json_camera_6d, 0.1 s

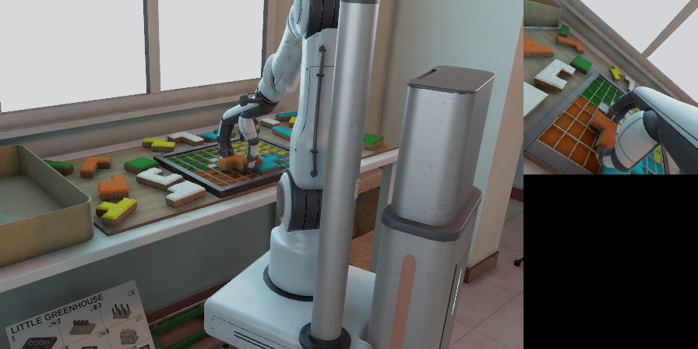R -63 -43 1485, -3 93 37, -68 -29 67, 63, tips 22 23 176, 34 107 178, 9 107 178, -14 60 79, -31 60 72. Base. Camera 570, 4 -93 -37
{"arm": {"position": [-0.063, -0.043, 1.485], "rotation": [-0.732, 0.234, -0.640, -0.680, -0.289, 0.674], "gripper": 0.063, "thumb": [0.022, 0.023, 0.176], "index": [0.034, 0.107, 0.178], "middle": [0.009, 0.107, 0.178], "ring": [-0.014, 0.060, 0.079], "little": [-0.031, 0.060, 0.072]}, "base": [0.000, 0.000, 0.000]}

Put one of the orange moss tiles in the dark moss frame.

{"arm": {"position": [-0.061, -0.033, 1.488], "rotation": [-0.733, 0.232, -0.639, -0.680, -0.290, 0.674], "gripper": 0.048, "thumb": [0.023, 0.041, 0.174], "index": [0.033, 0.098, 0.177], "middle": [0.009, 0.097, 0.175], "ring": [-0.014, 0.060, 0.079], "little": [-0.031, 0.060, 0.072]}, "base": [0.000, 0.000, 0.000]}
